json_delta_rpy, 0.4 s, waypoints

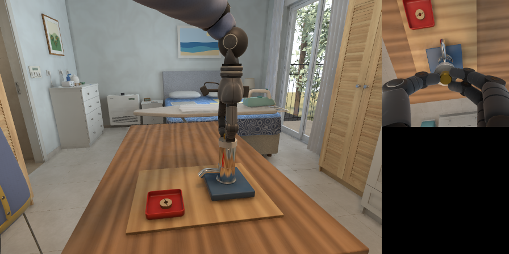R 838 88 996, -1 1 -100, 12 99 0, 16, tips 0 -21 158, 15 17 160, -15 16 159. Base. Camera 699 -468 1197, 5 96 -28, 100 -5 -1

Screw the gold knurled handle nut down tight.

{"arm": {"position": {"x": 0.9, "y": 0.4, "z": -0.9}, "rotation": {"roll": -0.1, "pitch": -0.2, "yaw": -43.4}, "grip": 0.01, "thumb": {"thumb_x": 0.0, "thumb_y": 6.4, "thumb_z": -3.1}, "index": {"index_x": 0.0, "index_y": -6.0, "index_z": -2.4}, "middle": {"middle_x": 0.0, "middle_y": -4.7, "middle_z": -2.1}}}
